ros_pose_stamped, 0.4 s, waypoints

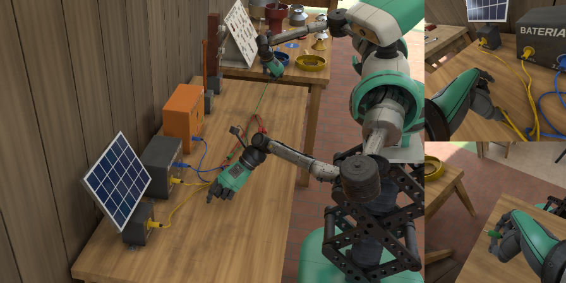R 470 -518 869, 33 -38 -86, -94 -9 -32, 3, tips 18 33 107, 19 57 108, 7 46 62, -10 43 56, -22 42 50. L 512 363 851, 29 -18 -94, -52 -86 0, 54, tips 15 0 124, 15 -94 125, 6 -43 74, -10 -40 66, -21 -39 60. Base. Camera 258 1546 1807, 20 -82 -53, -97 -23 0
right_pose: {position: {x: 0.4701, y: -0.5175, z: 0.8688}, orientation: {x: 0.690, y: -0.676, z: 0.259, w: 0.021}}
right_gripper: {position: 0.0033}
right_thumb: {thumb_x: 0.0180, thumb_y: 0.0331, thumb_z: 0.1067}
right_index: {index_x: 0.0190, index_y: 0.0572, index_z: 0.1080}
right_middle: {middle_x: 0.0067, middle_y: 0.0456, middle_z: 0.0621}
right_ring: {ring_x: -0.0104, ring_y: 0.0435, ring_z: 0.0555}
right_little: {little_x: -0.0218, little_y: 0.0424, little_z: 0.0502}
left_pose: {position: {x: 0.5123, y: 0.3632, z: 0.8513}, orientation: {x: 0.949, y: -0.264, z: 0.168, w: 0.048}}
left_gripper: {position: 0.0536}
left_thumb: {thumb_x: 0.0153, thumb_y: -0.0002, thumb_z: 0.1244}
left_index: {index_x: 0.0148, index_y: -0.0944, index_z: 0.1254}
left_middle: {middle_x: 0.0058, middle_y: -0.0432, middle_z: 0.0742}
left_ring: {ring_x: -0.0097, ring_y: -0.0403, ring_z: 0.0659}
left_little: {little_x: -0.0210, little_y: -0.0393, little_z: 0.0599}
base: {forward: 0.0000, left: 0.0000, turn_left: 0.000}

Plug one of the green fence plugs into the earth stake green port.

right_pose: {position: {x: 0.4707, y: -0.5173, z: 0.8685}, orientation: {x: 0.690, y: -0.676, z: 0.259, w: 0.020}}
right_gripper: {position: 0.0000}
right_thumb: {thumb_x: 0.0189, thumb_y: 0.0411, thumb_z: 0.1027}
right_index: {index_x: 0.0204, index_y: 0.0476, index_z: 0.1032}
right_middle: {middle_x: 0.0067, middle_y: 0.0451, middle_z: 0.0624}
right_ring: {ring_x: -0.0101, ring_y: 0.0428, ring_z: 0.0559}
right_little: {little_x: -0.0217, little_y: 0.0420, little_z: 0.0505}
left_pose: {position: {x: 0.5066, y: 0.3701, z: 0.8533}, orientation: {x: 0.948, y: -0.265, z: 0.168, w: 0.048}}
left_thumb: {thumb_x: 0.0152, thumb_y: -0.0010, thumb_z: 0.1246}
left_index: {index_x: 0.0149, index_y: -0.0943, index_z: 0.1254}
left_middle: {middle_x: 0.0058, middle_y: -0.0432, middle_z: 0.0743}
left_ring: {ring_x: -0.0097, ring_y: -0.0407, ring_z: 0.0656}
left_little: {little_x: -0.0217, little_y: -0.0394, little_z: 0.0595}
base: {forward: 0.0000, left: -0.0001, turn_left: 0.000}
